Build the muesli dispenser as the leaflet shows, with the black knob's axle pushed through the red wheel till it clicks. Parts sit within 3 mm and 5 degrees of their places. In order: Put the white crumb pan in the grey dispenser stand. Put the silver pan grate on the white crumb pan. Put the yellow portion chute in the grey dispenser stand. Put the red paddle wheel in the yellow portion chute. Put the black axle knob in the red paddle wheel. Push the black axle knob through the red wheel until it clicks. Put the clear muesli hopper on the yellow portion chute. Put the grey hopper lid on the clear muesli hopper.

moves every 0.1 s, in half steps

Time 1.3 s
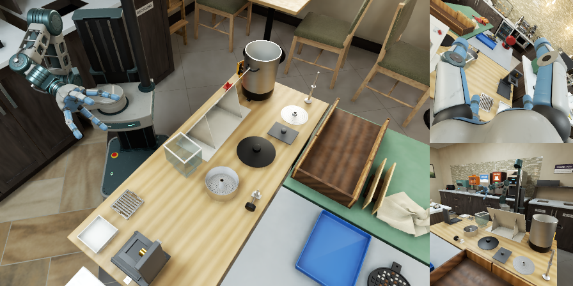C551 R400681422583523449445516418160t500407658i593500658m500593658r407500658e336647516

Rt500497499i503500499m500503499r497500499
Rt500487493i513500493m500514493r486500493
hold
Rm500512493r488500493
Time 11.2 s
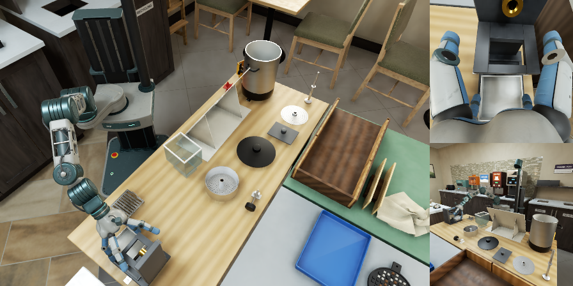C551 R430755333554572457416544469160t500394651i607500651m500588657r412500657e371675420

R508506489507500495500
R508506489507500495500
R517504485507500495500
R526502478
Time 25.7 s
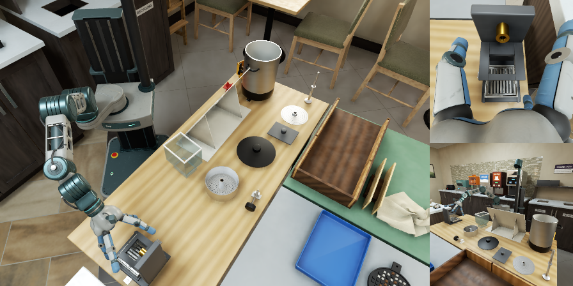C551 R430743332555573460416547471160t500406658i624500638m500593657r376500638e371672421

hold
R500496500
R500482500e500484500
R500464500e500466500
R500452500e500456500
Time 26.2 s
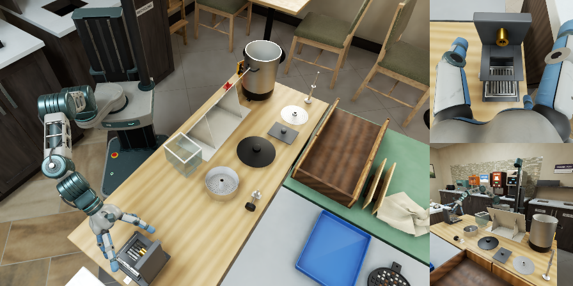C551 R430739332555573460416547471160t500406658i624500638m500593657r376500638e371669421

R500450500e500456502
R500456500e500458502
R500462500e500460500
R500474500e501464496
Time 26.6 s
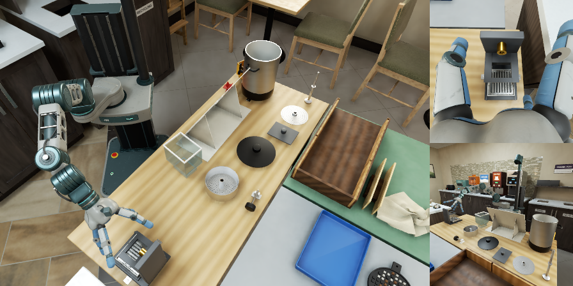C551 R430729332555573460416547471160t500406658i624500638m500593657r376500638e371659421

hold
hold
hold
hold
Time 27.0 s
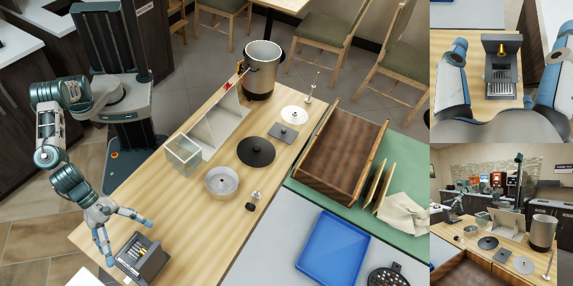C551 R430728332555573460416547471160t500406658i624500638m500593657r376500638e371657420

hold
R506488523497500504500t500509500m500492500
R514476549494498509500t500512500m500488500
R520462574490498513500t500511500m500488500
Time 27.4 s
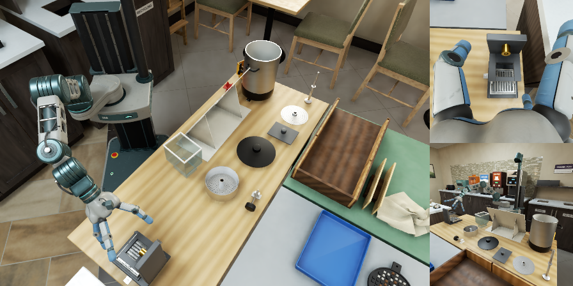C551 R431726337553574459415544469153t500415658i624500638m500586658r376500638e371652425

R524458589490498514500t500511500m500489500
R527456596489498516500t500511500m500489500
R529454598489498516500t500510500m500489500
R529454598489496516500t500510500m500489500
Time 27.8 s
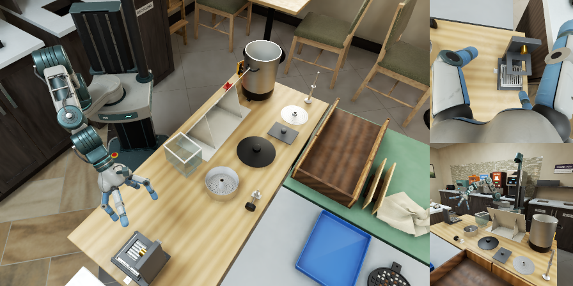C551 R437716357546575453412532465125t500428658i624500638m500573658r376500638e372639444

R527454598489496516500t500502500m500496500
R527454598489498516500t500511500i497500502m500482500r503500502
R529454598489498516500t500502500i500500499m500496500r500500499
R529454598489498516500t500513499i497500502m500482499r503500502
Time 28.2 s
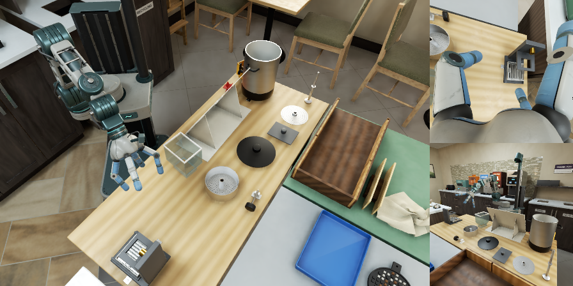C551 R442706378539575447410518460103t500438658i622500639m500560658r378500639e370632461

R529454596489498516500t500498499i502500499m500505499r498500499
R528458588491498515500i501500500r499500500
R524464577492500513500i502500499r498500499
R520472564492500511500
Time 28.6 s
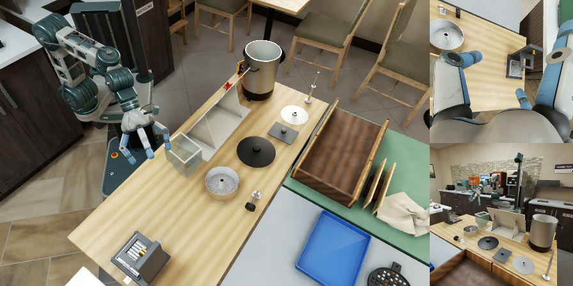C551 R447697396532574442410506458107t500436657i624500638m500563657r376500638e368630469

R516476551494500509500
R513484534497500508500
R509490522
R506496511500500502500
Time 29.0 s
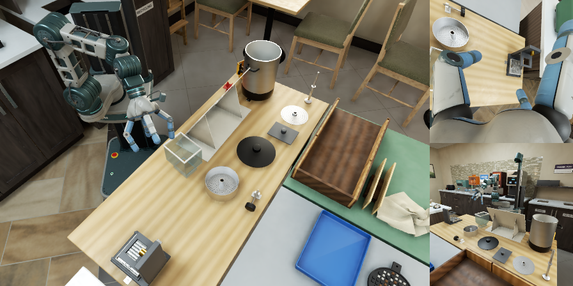C551 R449694405529574439410500457109t500436657i624500638m500564657r376500638e368630470

R502498502500500502500
hold
hold
hold
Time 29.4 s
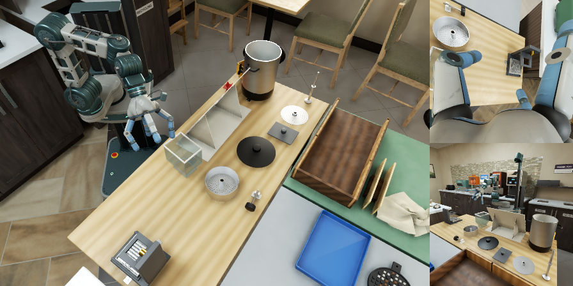C551 R450693405529574439410500457109t500436657i624500638m500564657r376500638e369630470

B497500494
B490500483
B483500470
B478501460
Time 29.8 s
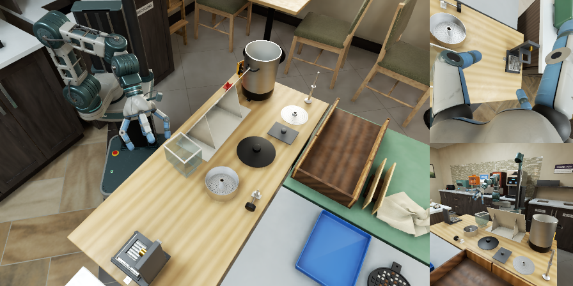C551 R444694406525574438408500462109t500436657i624500638m500564657r376500638e366630474

R498500500 B472501450
B467502442
B463502435
R498500500 B460503430
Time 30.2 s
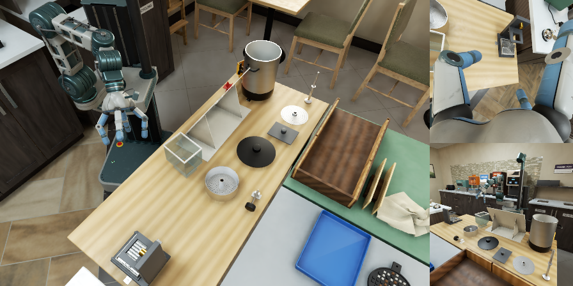C551 R424694408516574435403500476109t500436657i624500638m500564657r376500638e357630491

B458503427
B457503426
B457503427
B458503428
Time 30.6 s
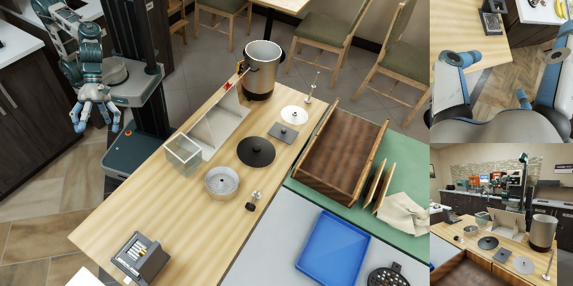C551 R393694420499574433400500502109t500436657i624500638m500564657r376500638e349630515

B461503432
B464502438
B468502446
B473502454
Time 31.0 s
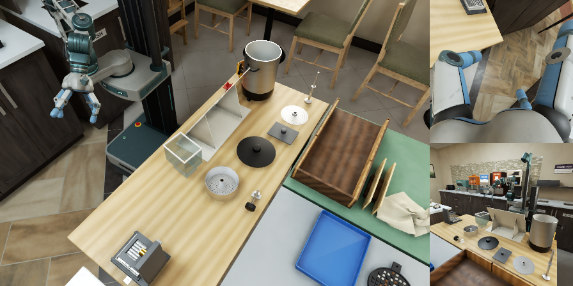C551 R372694435486574434402500521109t500436657i624500638m500564657r376500638e348630536

R500500500 B479501464
R500500498 B486501476
R502500498 B492501487
R502500498
